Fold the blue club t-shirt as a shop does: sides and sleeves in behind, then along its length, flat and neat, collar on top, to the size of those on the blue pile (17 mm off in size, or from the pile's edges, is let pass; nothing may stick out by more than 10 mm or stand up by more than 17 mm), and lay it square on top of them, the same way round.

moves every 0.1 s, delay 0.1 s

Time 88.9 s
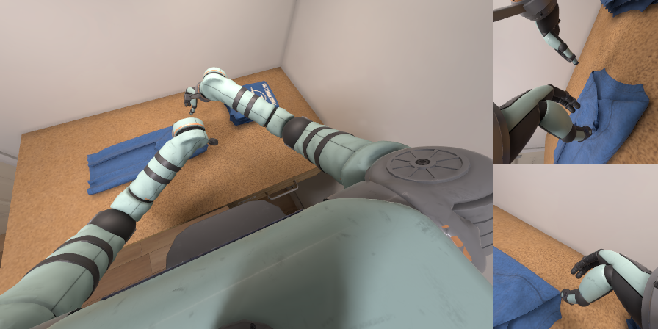C565 R446623372458589480452498588029t513521604i518561605m504563605e539591321 L444626336462592493541510409034t513482604i518437605m504434605e424603260

R492510499496498510500t499496501i500501501m500499501 L518506498499499509500t500502500i500501500m500501500
R492511499496498510500t500498501i500499501m500498500 L517507498498500508500t500498500i500502500m500501500
R493511499496499510500m500498500 L515508498498500508500t501491499i500506499m500503500
R494511498496499509500t500501500i500498500m500497500 L513508499499500508500t500500501i500501500m500504500
R495511498496498509500t500501500 L511508500499500507500t500497500i500503500m500502500e511495508
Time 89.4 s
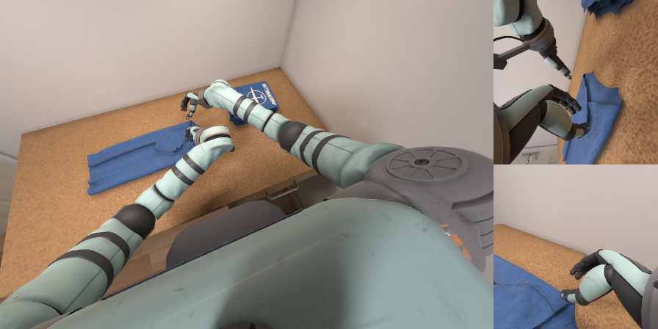C565 R441629372443577471451495587030t513518605i518560606m504561605e536592319 L453630335447584490540514409023t513476604i518442605m504438605e435604263

R496510498497499508500t500502500m500498500 L509508500499500507500t499504501i500499501
R497509498497499507500t500501500 L507508500499500506500m500502500
R498508499498499506500i500499500 L505507499499500504500m500501500e505495507
R498506498499500505500t500501500m500499500 L504505499500500503500m500502501e502494507
R499505498499500503500 L502503500500500503500e502495506
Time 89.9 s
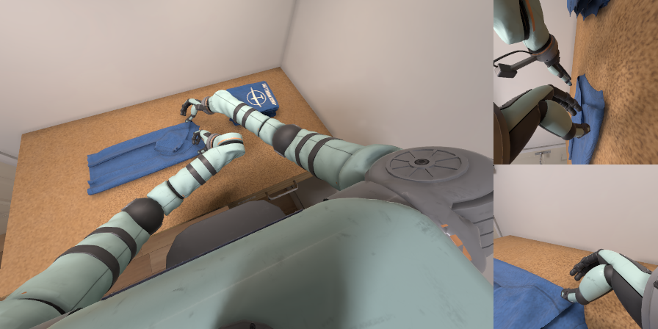C565 R439635371433566466449493586026t513520605i518559606m504559605e532593316 L456635336438577488538517409026t513479605i518442605m504441605e440602266

R500502498499500502500 L501502500m500501500e501496506
R500500498 L501501499500500501500e499496505
R500499499500500501500
hold
hold
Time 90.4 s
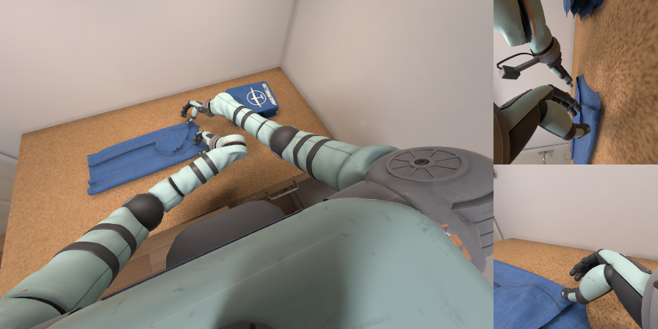C565 R439636371431564465450493586025t513521605i518558606m504558605e530593315 L457637336435575488538518409025t513479605i518442606m504442605e441600268

hold
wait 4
R500499498 L500500498
R500500498 L500501499e498497504
R500502498 L500503499e497495506
R501504498500500499500 L499504499499500500500e498495505
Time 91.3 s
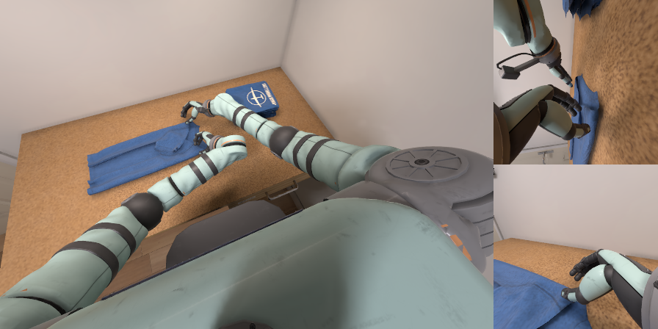C565 R439637371431564465450493586025t513521605i518558606m504558605e530593315 L457637336435575488538518409025t513479605i518442606m504442605e440599269

R500505498 L499505499e498496504
R500505498 L500505499e498496504
R500504499 L500505499e499496504
R501504499 L500505499e499495504
R500503498 L500503499e498495505
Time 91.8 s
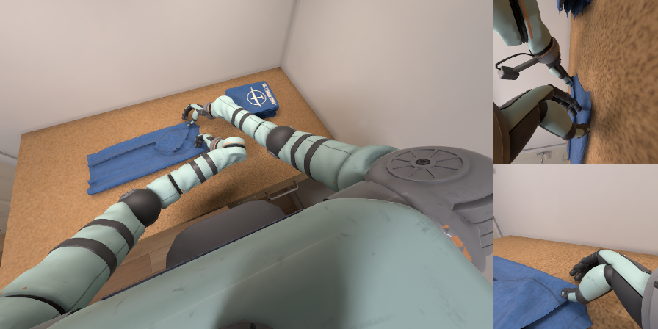C565 R439641371432564465449493586025t513521605i518558606m504558605e527593315 L457641336435575487538517409025t513479605i518442606m504442605e440598271

L500501499e498496504
Le499497502
R501498498
hold
hold
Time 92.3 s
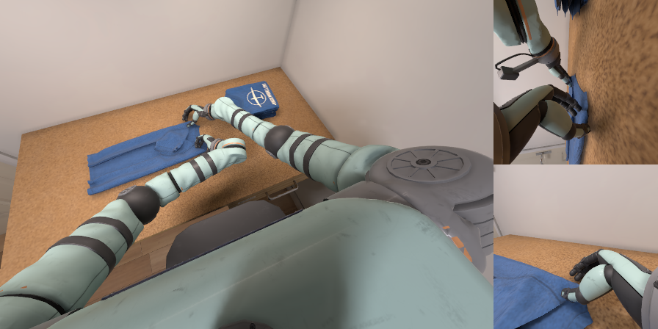C565 R439642371432564465449493586025t513521605i518558606m504558605e526592315 L457642336435575487538517409025t513479605i518442606m504442605e439596272

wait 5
L500499499
R501499498 L500500499
hold
R500499498
hold
hold
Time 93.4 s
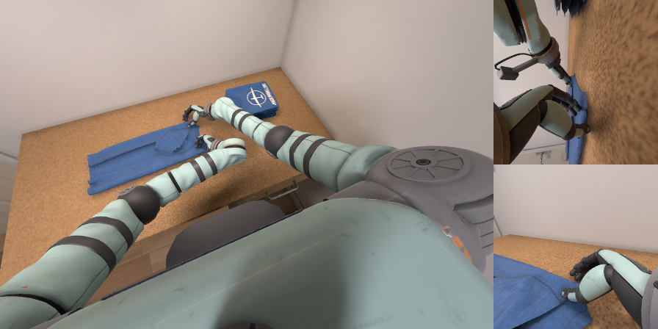C565 R439642371432564465449493586025t513521605i518558606m504558605e526592315 L457643336435575487538517409025t512479605i518442606m504442605e439596272

R501499497t500503499i500497499m500499500 L500499499t500497499i500502499
R501500496t500509498i500493498m500497499 L499499500t501489497i500508498m500503499
R502499496t501518495i500488497m500494498 L499499501t502480494i500513496m500506498
R502499495t503527488i499482493m500489496 Lt504472488i499518493m500510496
R501499495t503523489i499485494m500489496 L499498500t503476489i499516494m500509497
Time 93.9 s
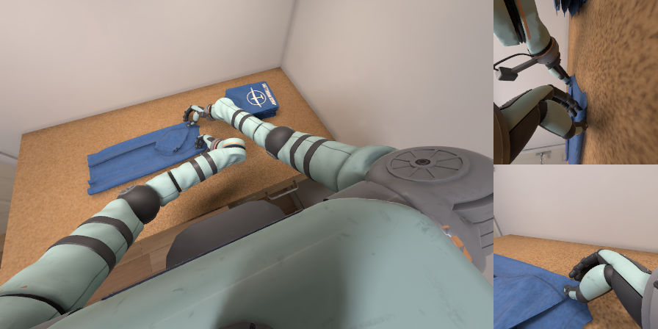C565 R439642371432564465450493586017t513526603i518553604m504558605e527593314 L457643336435575487538517409016t513473603i518446604m504443604e439596272

R501498495t503521487i499485492m500489496 L499499501t503480490i499514494m500508498
R502498495t502513494i500488495m500494499 L499499501t503479489i500516493m500507498
R502498495t501506498i499492497m500497500 L499498501t504477487i500519492m500508497
R502499496t501502500i498494499m500497500 L499499501t503476486i499520491m501509497
R502500496t502507498i499490497m500495499 L499500501t502475485m501510496
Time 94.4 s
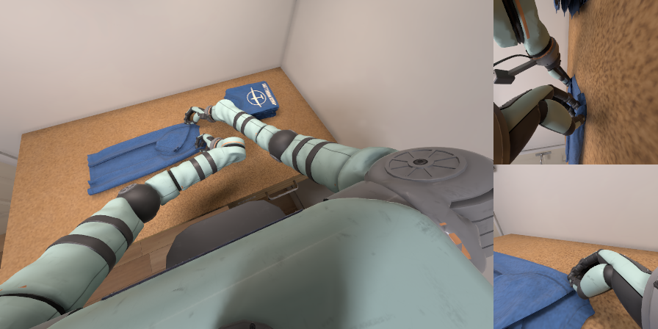C565 R440642369432564465449493586000t513542598i518546603m504549603e530595313 L456643337435575487538517409001t515464601i520451604m503450603e440595273

R502500495t502511495i499486494m500493498 L499499501t504474484i499522489
R502500495t503516492i499484492m500491497 L499498501t505473484i501523489m500509496
R501500496t504519489i499481491m500489496 L499499500t505473483
Rt504522486i500479489m500488495 Lt504472483m500510496
Rm500487494 L500500499i500524488
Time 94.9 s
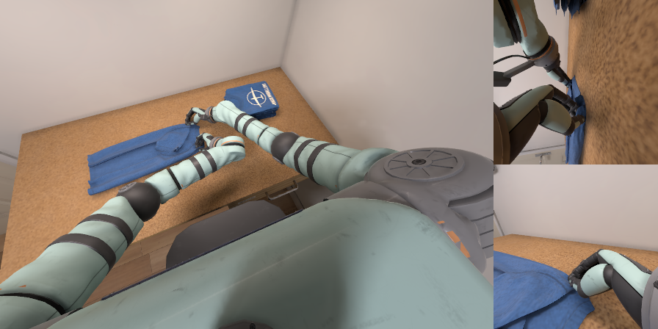C565 R440642368432564465450493586000t513542599i516546604m504550604e531597313 L456643338435575487538517409000t513464601i516451604m504452604e440595274

R500500497t505522486i499479488 Lm500510495
Lt505471482m500511495
Rm502486494 Li499525488
R501500498 Lt505470482i499525487
hold
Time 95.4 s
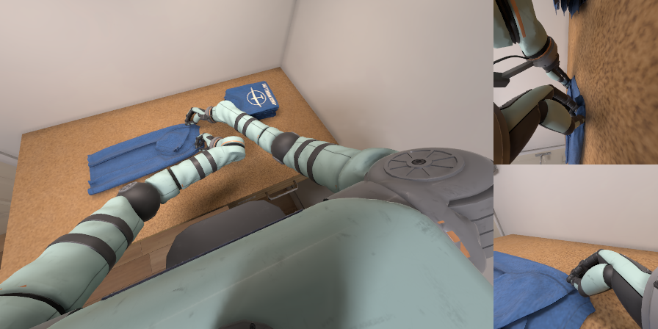C565 R440642368432564465450493586000t511544599i518542603m503550604e531597313 L456643338435575487538517409000t513464602i517451605m502453604e440595274

R500499498t505522485 Lt504469481i498525487m502511495
Lm502511494
Li498526486
Lm501512494
R500498499 L500499499
R500496499 L500496499500501499500
R499493498500500499500t505520488i498483491 L499493499t504468480
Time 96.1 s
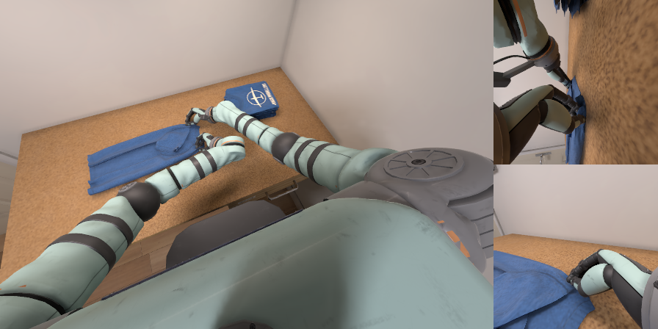C565 R441642368432564465449493586000t512544599i518542603m505550605e532597313 L456643338435575488538517409000t514464603i518451605m504453605e440595274

R498491498501500498500t504513493i498488494m499489495 L498491498501500498500
R498489497502500497500t503507497i499492497m499491497 L497490497502500496500
R497488496502500496500t502505498i498493497m499492497 L496489497502500496500
R495488496502499495500 L495488497502500495500
R495487497503499495500m500492496 L494488497503500495500
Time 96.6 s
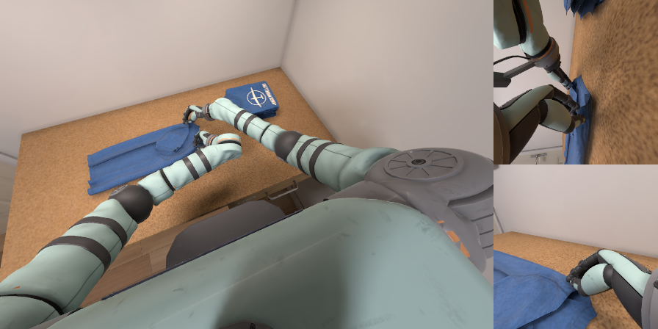C565 R440638367435568466449494586000t512543600i519542604m504549606e534597314 L455639338439579490538517409000t514464603i518451605m504453605e435596272

R496488497503500495500t503507497 L496490497503500496500
R498491497502501496500 L497492497502499497500
R499494498501500498500 L498495498501499498500
L499497499500500499500
hold
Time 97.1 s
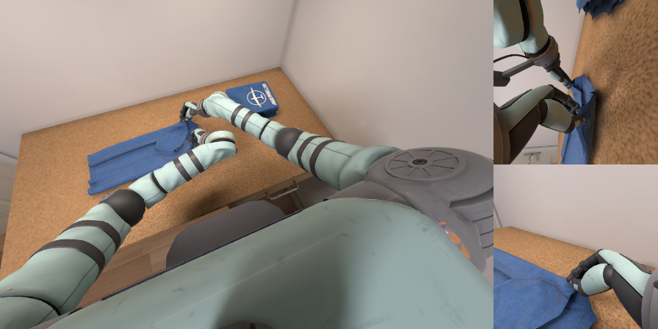C565 R438634366441574469448494585000t511542600i518543604m503549606e534595315 L453635337446584493540518410000t514464603i518451605m504453605e430597270

hold
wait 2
R499497497501501499500 L499497497501500499500
R497494497501501498500 L498495496502499498500
R495490497501500496500 L496491495502499497500
R492486497502500495500 L494487494502500496500e488500497
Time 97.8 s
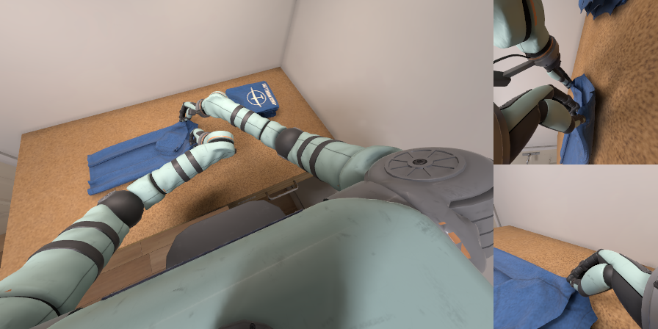C565 R437633366441575470449495586000t511542600i518543604m503549606e534595315 L453634336447585493540518410000t514464603i518451605m504453605e429597269

R489482496503500494500 L491483492503500494500e483500494
R487479495504500492500 L489479491504500493500e482502491
R486477494504500492500 L487478491504500492500e481502490
R485476494504500492500 L486477490504500492500e481501489
R484476494505500491500 L485477490504500492500
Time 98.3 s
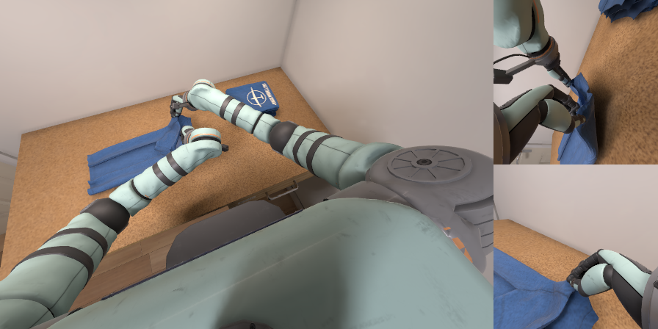C565 R432624364451584474448496586000t511542600i518543604m503549606e529591318 L448625333458591499542519411000t514464603i518451605m504453605e420598264

R485477493505500491500 L485478490504499492500
R484478492504500491500 L484479490504499492500
R483478492504500491500 L483479490504500492500
R482478491504500491500 L483480490504500491500e479496488
R483479491504500491500 L482480490504500491500e479495488
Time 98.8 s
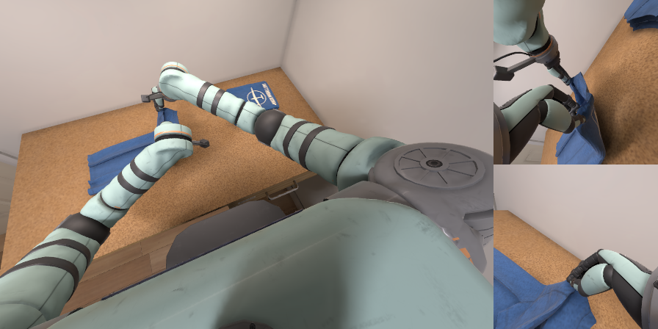C565 R423613361467592482448498585000t511542600i518543604m503549606e517581319 L440613328474596506545518413000t514464603i518451605m505453605e410599257

R482480491504500491500 L481481490504500492500e479495487
R481481490505500492500e473469496 L481482491504499492500e479494485
R482483489505500492500e474465495 L481484490504499492500
R483486490504500492500e471464490 L482487490504500492500
R485489491503500492500e472467484 L484490491503500493500
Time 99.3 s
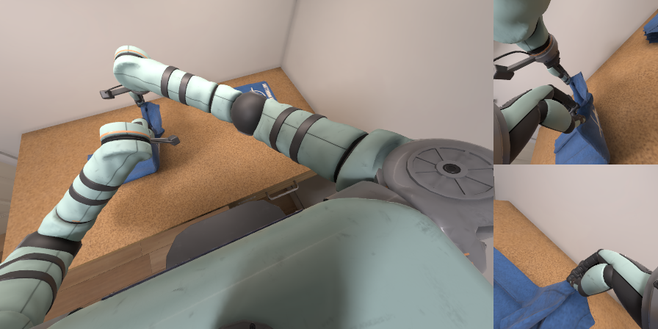C565 R413604357483598490448500585000t511542600i518543604m503549606e503566317 L430604323490598514549517414000t514464603i518451605m505453605e399596248

R488491493503500494500t503509496i499490495m501492496e474471482 L487493493502500494500
R493494495502500496500t503508497i499491496 L492495496502500496500
R498496497502500498500t503507497 L496496497501500498500
R501497498
hold
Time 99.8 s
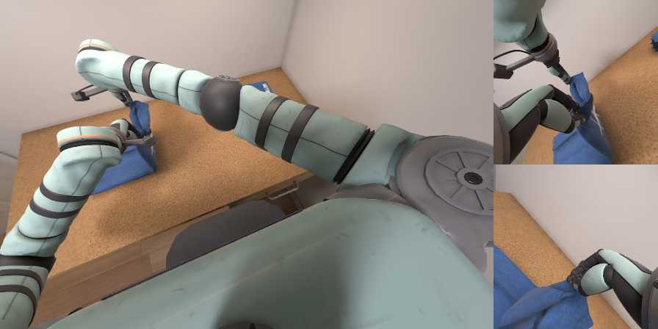C565 R407600354493600494448501585000t511542600i517543604m503549606e492553309 L424601320500598518550516415000t514464603i518451605m505453605e392594241

hold
hold
L501499499501500500500
R502498498
L501498499500500500500
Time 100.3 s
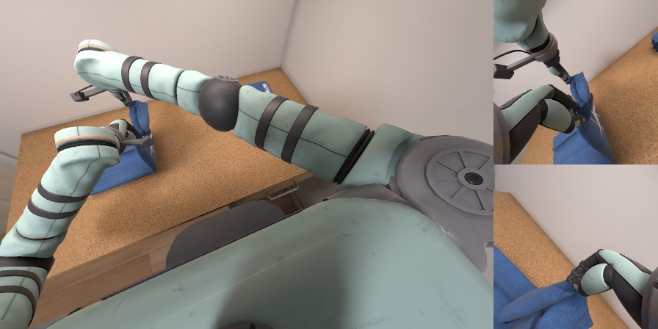C565 R407600354493600495448501585000t511542600i517543604m503549606e492553309 L424601320500598519550516415000t514464603i518451605m505453605e392594240

hold
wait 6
R503498499
L502498500
R504498499 L503498500 B500501500
R505498500 L504499500 B500502500
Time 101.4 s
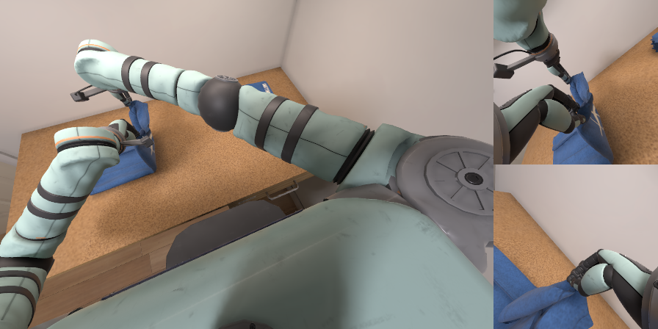C565 R407600354493600495448501585000t511542600i517543604m503549606e492553309 L423601320501598519550516415000t514464603i518451605m505453605e392594240

R505498500 L504499500 B500503500
R505498500 L504498501 B500504500
R506498500 L505498501 B500505500
R507498501 L506498501 B500505500
R507498501 L507498501 B500505500
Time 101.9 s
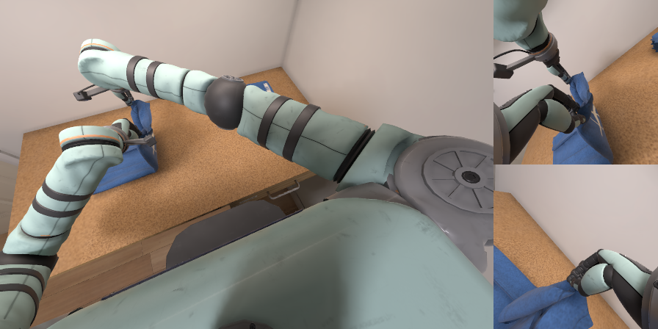C565 R408600354493600495448501585000t511542600i517543604m503549606e494555312 L425601321501598519550516415000t514464603i518451605m505453605e393594242

R508498501 L508498502 B500506500
R509498502 L508498502 B500507500
R509499502 L508498502 B500508500
R509499501 L508499502 B500509500
R510498502 L509499503 B500509500
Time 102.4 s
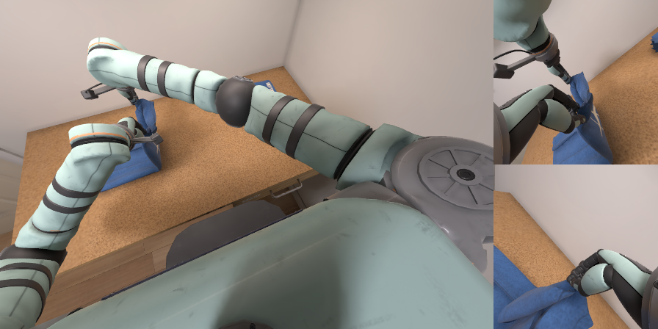C565 R411600356493600495448501585000t511542600i517543604m503549606e498558315 L428601322500598519550516415000t514464603i518451605m505453605e396595244

R511498503 L510498503 B500509500
R512498504499500500500e509500508 L511498503 B500510499
R512498503e509500508 L512498503 B500511499
R512498503 L512498503 B500512500
R512499503 L512498504 B500512500
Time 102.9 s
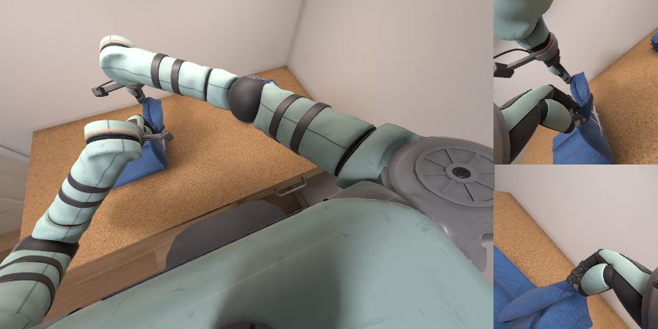C565 R417600358493600494448501585000t511542600i517543604m503549606e504560320 L433601324500598519550516415000t514464603i518451605m505453605e399597248

R512498504 L512498504 B500512500
R513498504 L513498504 B500513500
R514498504 L514498504 B500514500
R514498504 L513499504e507499510 B500514500
R513498504 L513499504e507498510 B500514500
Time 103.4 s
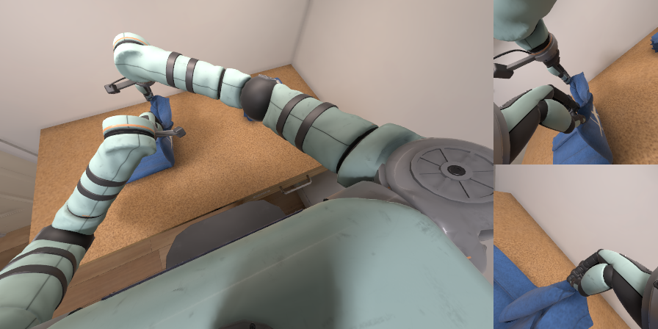C565 R422600360493600494448501585000t511542600i517543604m503549606e510563324 L439601327500598519550516415000t514464603i518451605m505453605e404598253

R514498505 L514498504e509499510 B500514500
R516499505 L515498505 B500515500
R516499504 L515498505 B500516500
R515498505 L516498505 B500516500
R514498505 L515499505 B500516499
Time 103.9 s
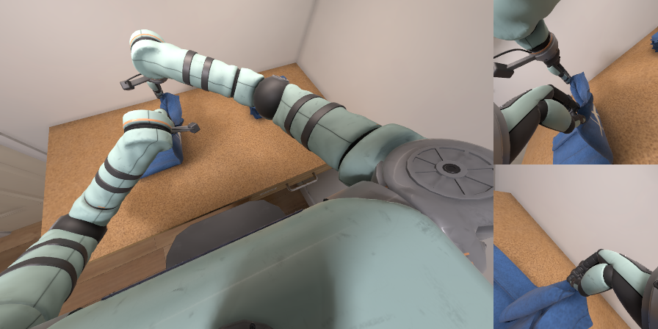C565 R431600364493600494448501585000t511542600i517543604m503549606e518566327 L447601330500598519550516415000t514464603i518451605m505453605e411598258

R515498505 L515498505 B500516499
R516499505 L516498505 B500516500
R517499505 L517498505e509497510 B500516500
R517498505 L516498505e508496510 B500517500
R516498505 L515498505e510497509 B500517500
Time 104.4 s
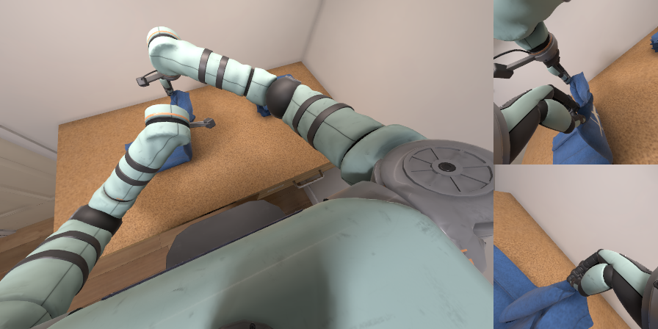C565 R439600367493600494448501585000t511542600i517543604m503549606e526568330 L456601333500598519550516415000t514464603i518451605m505453605e418598263

R515498505 L515498505e511497508 B500517500
R515498505 L516499505e511496508 B500517500
R516499505 L517499505e510496508 B500517500
R516499506 L516498505 B500517500
R516498505 L516498505 B500517500
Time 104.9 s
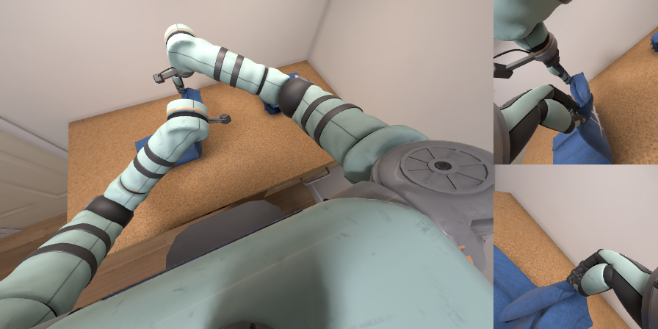C565 R448600371493600494448502585000t511542600i517543604m503549606e534570332 L464601337500598519550516415000t514464603i518451605m505453605e425597268

R516498505 L515498505 B500517499
R515498505 L515498505 B500517499
R515498505 L515498505 B500517500
R515499505 L515498504 B500517500
R515499505 L515498504e508493509 B500517500
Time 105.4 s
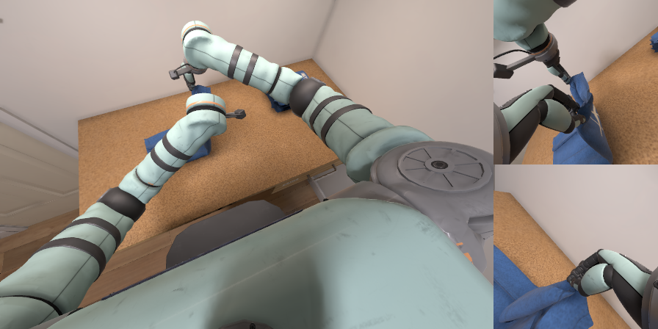C565 R456600374493600494448502585000t511542600i517543604m503549606e541571334 L473601341500598519550516415000t514464603i518451605m505453605e432595272

R515498505 L515499505 B500516500
R514498505 L515499505 B500516500
R515498505 L515498504 B500516500
R514498504 L514498504 B500515500
R513498504 L513498504 B500515500
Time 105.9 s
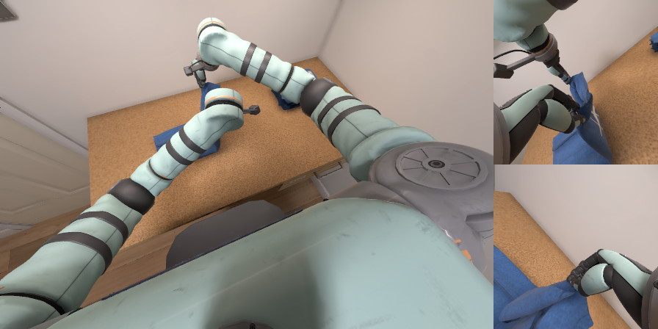C565 R464600378493600494448502585000t511542600i517543604m503549606e548571334 L481601344500598519550516415000t514464603i518451605m505453605e438592275

R513499504 L513498504 B500515500
R513499504 L513498503 B500514500
R512498503 L512498503e506491507 B500514500
R512498504 L512498504 B500514499
R511498504 L511498504 B500513499
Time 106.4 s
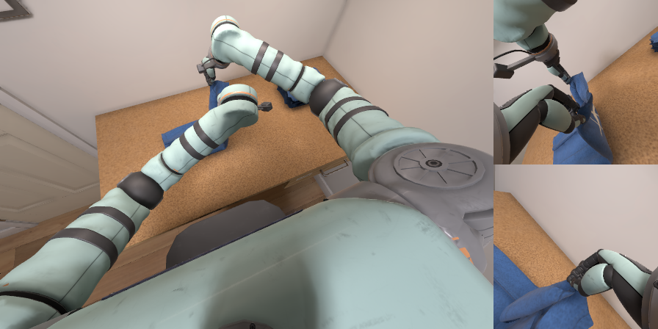C565 R472600380493600494448502585000t511542600i517543604m503549606e554572334 L489601347500598519550516415000t514464603i518451605m505453605e443588279

R511498503 L510498503 B500512500
R511498503 L510499502 B500512500
R510498503 L510498502 B500511500
R509498502 L510498503 B500511500
R509498502 L509498502 B500511500
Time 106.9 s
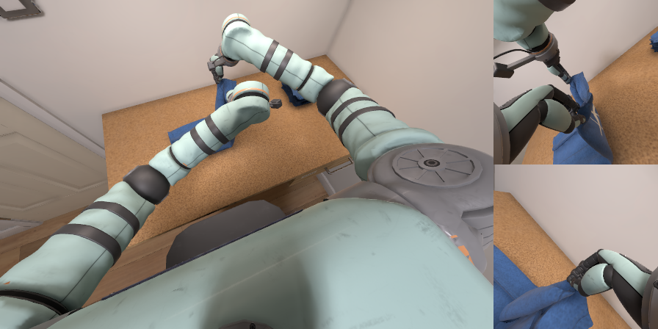C565 R478600383493600494448502585000t511542600i517543604m503549606e559572334 L495601349500598519550516415000t514464603i518451605m505453605e448585281

R508498502 L508498502 B500510500
R507499502 L507498502 B500509500
R508499502 L507499501 B500508500
R507498502 L507499501 B500508500
R506498501 L507498501 B500507500
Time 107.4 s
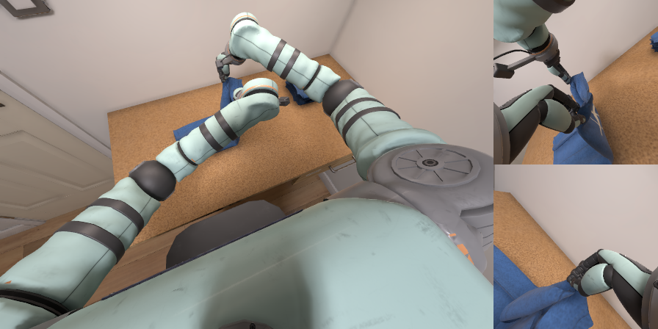C565 R483600385493600494448502585000t511542600i517543604m503549606e562571334 L499601351500598519550516415000t514464603i518451605m505453605e452583282

R505498500 L505498501 B500506500
R505498500 L504498501 B500506500
R504498501 L504498500 B500506500
R503498501 L503498500 B500504500
R503498500 L502498500 B500503500
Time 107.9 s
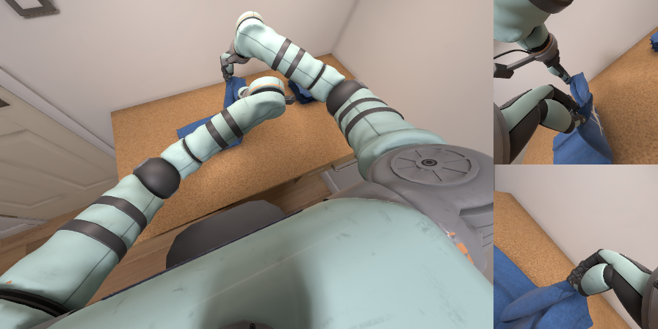C565 R486600386493600494448502585000t511542600i517543604m503549606e564571333 L502601353500598519550516415000t514464603i518451605m505453605e455581283

R503498500 L503498500 B500503500
R502498499 L502498499 B500503500
L500498498
hold
R500499499 L500499499
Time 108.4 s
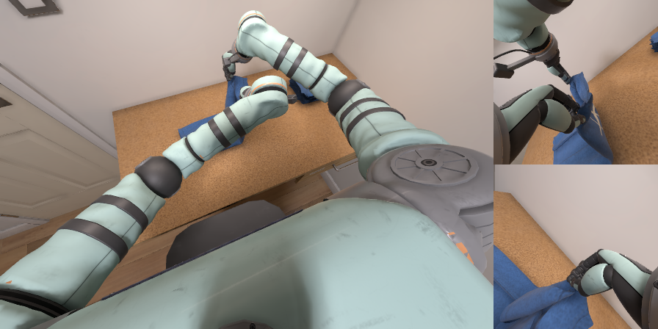C565 R487600387493600494448502585000t511542600i517543604m503549606e565571333 L504601353500598519550516415000t514464603i518451605m505453605e456580283

hold
R500498499
hold
hold
hold
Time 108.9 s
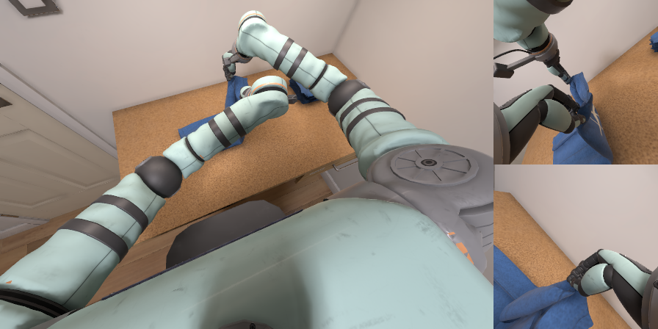C565 R487600387493600494448502585000t511542600i517543604m503549606e565571333 L504601353500598519550516415000t514464603i518451605m505453605e456580283

hold
hold
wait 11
Le496493505
Le490485510
Le488480513
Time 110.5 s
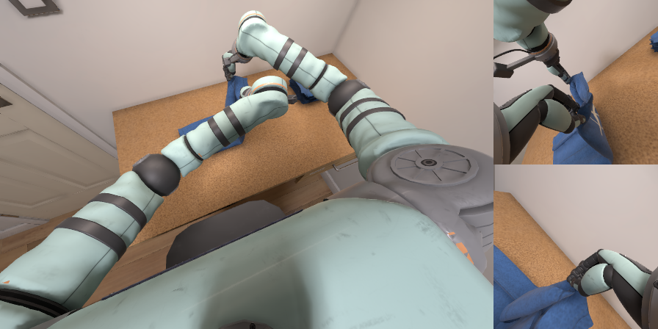C565 R487600387493600494448502585000t511542600i517543604m503549606e565571333 L504601353500598519550516415000t514464603i518451605m505453605e455579284

Le490480512
hold
hold
hold
B500503500
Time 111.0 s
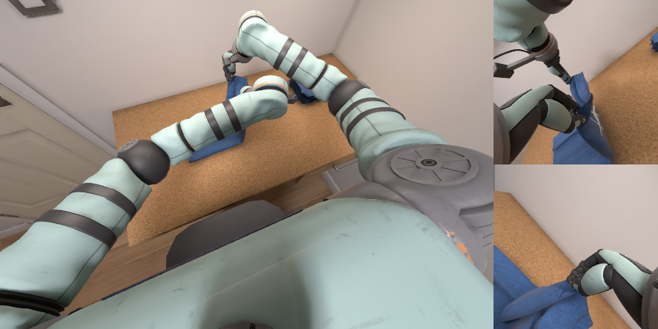C565 R487600387493600494448502585000t511542600i517543604m503549606e565571333 L504601353500598519551516415000t514464603i518451605m505453605e451572288

B499514501
B499529502
B498540502
B498543503
B498537503
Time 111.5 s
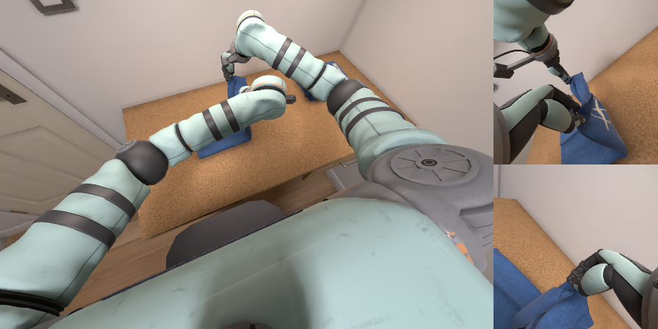C565 R486600386493600494448502585000t511542600i517543604m503549606e566571333 L503601353500598519551516415000t514464603i518451605m505453605e451572288

B499523502
hold
hold
hold
hold
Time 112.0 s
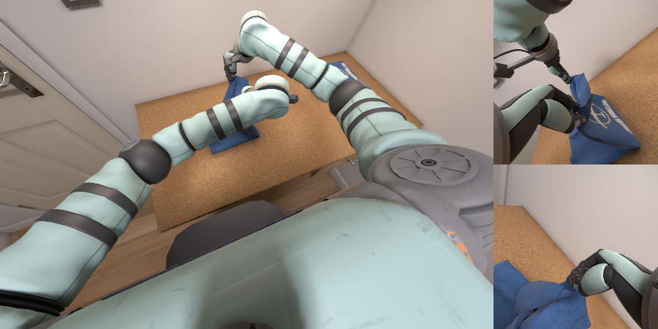C565 R488600387493600494448502585000t511542600i517543604m503549606e565571333 L504601354500598519550516415000t514464603i518451605m505453605e451572288

hold
hold
hold
hold
hold
